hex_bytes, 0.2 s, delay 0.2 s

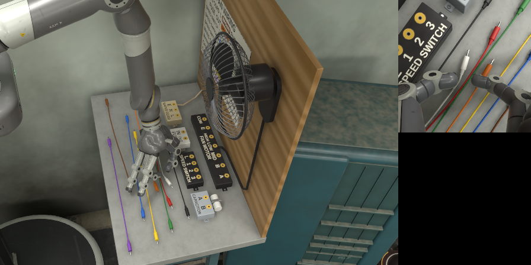R -34 1182 917, 24 91 -33, -67 -9 -74, 20, tips 0 -23 158, 30 125 157, 0 20 160, -30 123 159. Base. Camera 1211, 5 73 68, 100 -7 0

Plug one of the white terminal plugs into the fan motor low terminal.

7E67FB8517FF8087E7DE6800800800800800800800800800800800800800800800
